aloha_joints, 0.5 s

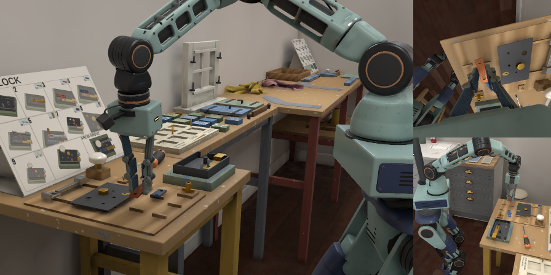R joints 31 57 55 95 -58 66 -24, 541 18 71, -5 -13 -99, 94 -35 0, 20. Torso joints 386. Base. Camera 410 1008 429, -1 -97 -25, -100 0 4
[0.539, 0.994, 0.967, 1.665, -1.015, 1.148, -0.417, 0.15, 0.386, 0.000, 0.000, 0.000]

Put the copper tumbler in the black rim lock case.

[0.892, 0.868, 1.024, 1.907, -0.990, 1.014, -0.543, 0.07, 0.386, 0.000, 0.000, 0.000]
